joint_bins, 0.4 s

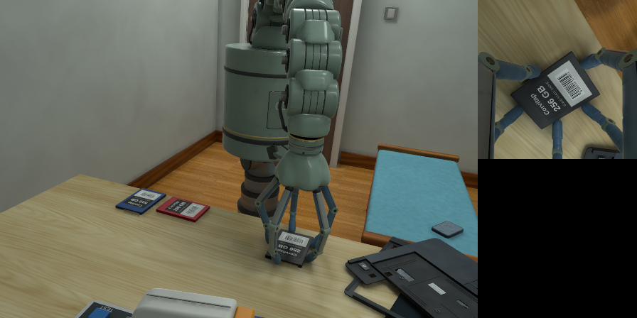R joints 15 30 5 6 0 22 -70, 595 -232 11, 0 0 -100, 71 71 0, 73, tips 0 -46 191, 56 -18 191, 24 33 191, -24 32 191, -53 -17 191. Torso joints 181. Camera 1104 -582 429, -85 38 -37, 39 92 4

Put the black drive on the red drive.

128 124 129 131 126 128 130 81 128 128 128 128 128 128 128 128 128 128 128 128 128 128 128 128
